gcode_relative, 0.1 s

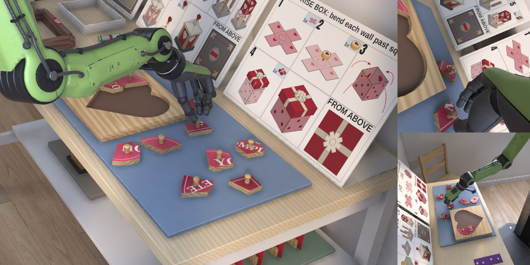R 516 -347 56, 6 -38 -92, 100 8 3, 20, tips 15 29 125, 24 64 126, 7 64 125, -10 40 66. Base. Camera -519 -1012 795, 71 45 -54, 58 -81 9

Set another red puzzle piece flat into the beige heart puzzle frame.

G91 G1 X-0.4 Y0.7 Z-5.2 A-0.8 B0.0 C1.1 S14.0
M100 (thumb) 0.0 -2.8 1.0
M100 (index) 1.0 -0.2 1.0
M100 (middle) 0.0 -0.2 1.0
M100 (ring) 0.0 0.0 2.0
